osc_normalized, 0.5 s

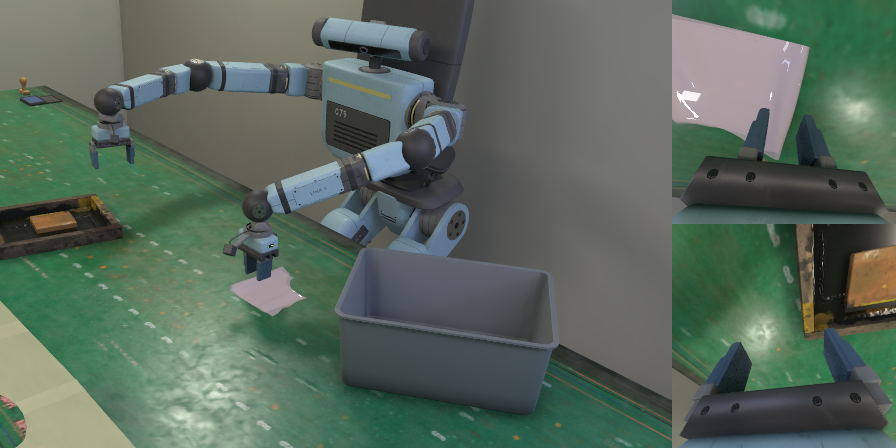R 816 -286 159, 0 0 -100, 98 -18 0, 90. L 745 313 32, 0 -1 -100, 4 -100 1, 36. Camera 1737 1651 896, -62 -67 -40, -74 67 5

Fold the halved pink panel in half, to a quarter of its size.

[0.000, 0.001, 0.000, 0.000, 0.000, 0.000, -0.90, -0.002, 0.005, -0.110, 0.000, 0.000, 0.000, 0.24]
